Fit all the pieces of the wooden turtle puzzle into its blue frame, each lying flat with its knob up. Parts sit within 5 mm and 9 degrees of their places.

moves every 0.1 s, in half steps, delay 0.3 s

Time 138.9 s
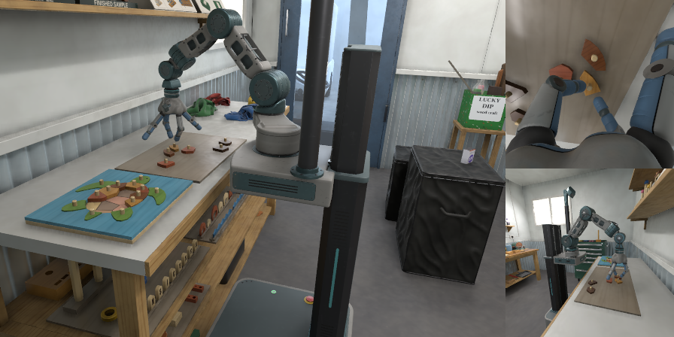C521 R419609620500600500433500575026t500478658i624500638m500523657r376500638e472501594

hold
hold
hold
R500514498t500506500m500496500
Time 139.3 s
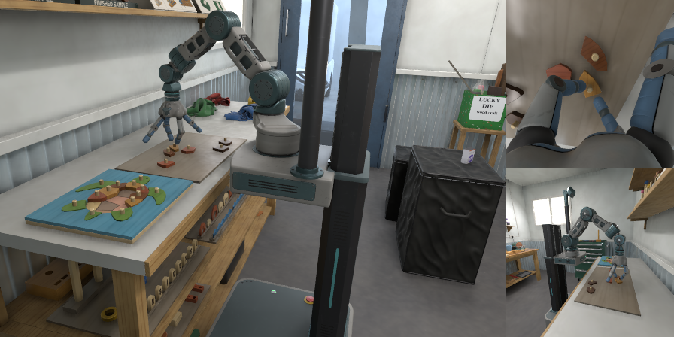C521 R419611620500600500433500575026t500478658i624500638m500523657r376500638e471502595

R500528498
R500524500m500496500
R500510500t500505499m500496500
Rt500503500m500496500
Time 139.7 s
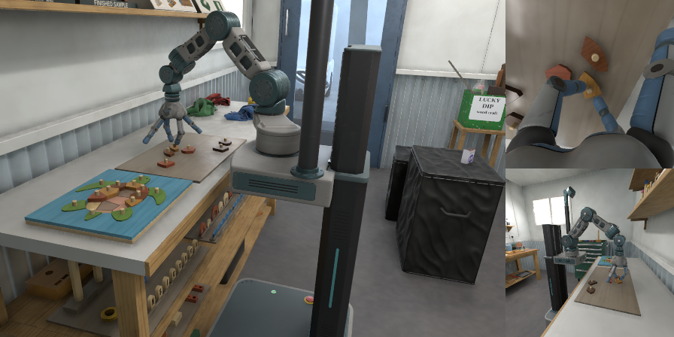C521 R419613620500600500433500575022t500480658i624500638m500521657r376500638e470502595

Rm500496500
Rt500503499i499500501m500496498
R500498500t500510494i495500504m500485492r503500502
R500488500t500516490i493500506m500477486r506500505
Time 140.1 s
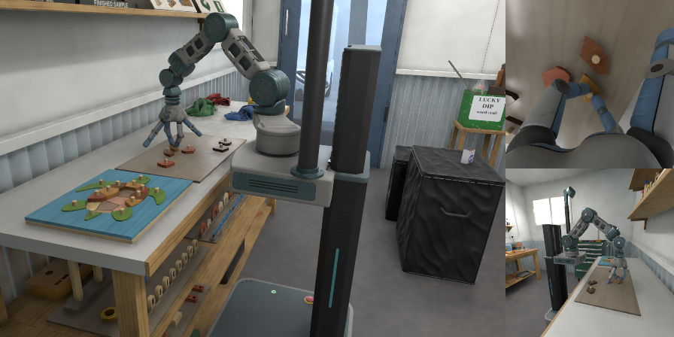C521 R419615620500600500433500575012t500486657i624500638m500517657r376500638e469504595

R500474500r507500506
R498464492t500517491i493500505m500474484r507500505
R495460480t500518490i493500505m500471481r507500505
R489466456500502498500t500519489i493500505m500471480r507500505
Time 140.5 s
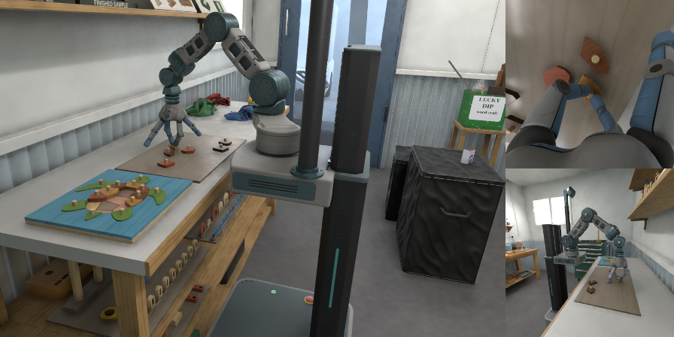C521 R419614620500600500433500575006t500489656i620500642m500514656r380500641e469503595

R484476434t500518489i493500505m500472481r507500505
R478486411500502500500t500516490i493500505m500474483r507500505
R475492399500504500500t500515491i493500504m500476485r507500504e491490456
R473496391498504500500i493500504m500477486r507500504e487498458
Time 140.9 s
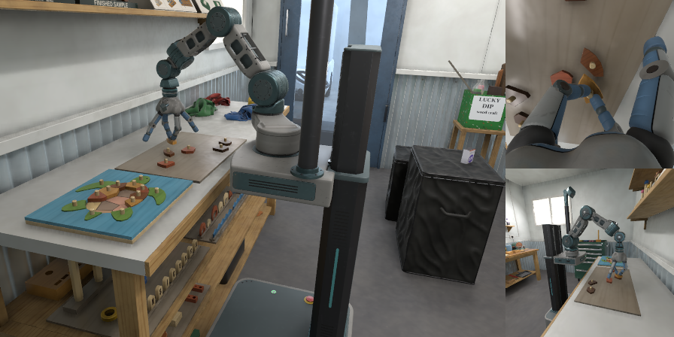C521 R417606611500600500434500575005t500489656i611500648m500513656r389500648e471498589

R473500391498504500500t500514492i493500504r507500504
R475500393i493500504m500478486r507500504
R473500391500504500500t500513493i494500503r506500503
R473500391m500478487
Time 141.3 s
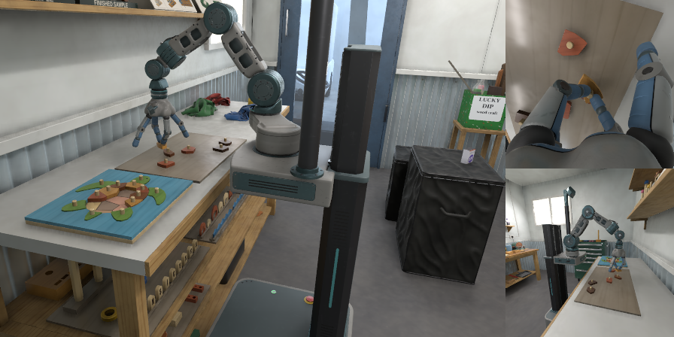C521 R412605589500600500436500577006t500489656i603500653m500514656r397500653e469496580

R473500393498504500500
R473500393
R475500393500502500500t500512493m500480488
R475500391500504500500
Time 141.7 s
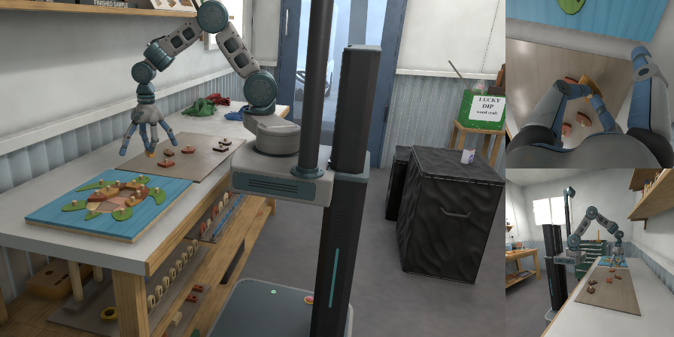C521 R407605568500600500438500579006t500489656i598500656m500514656r402500656e465496571

R473500391
R473500393498502500500t500512494e471514449
R473500393500504500500e470520445
R475500393500504502500
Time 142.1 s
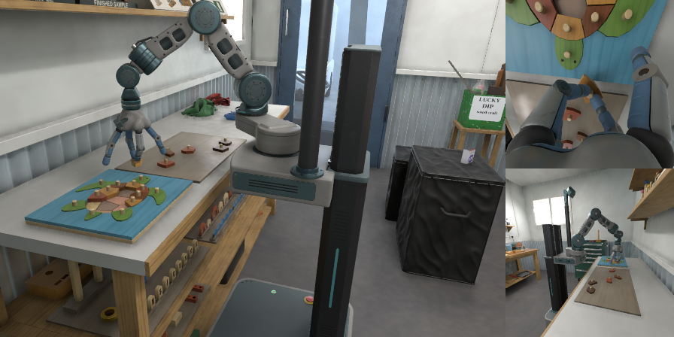C521 R401605545500600500440500580006t500489656i597500656m500514656r403500656e458497560

R473500391500504502500
R473500391t500511494m500482490
R475500395498502500500m500483490
R477500399498504500500t500510495
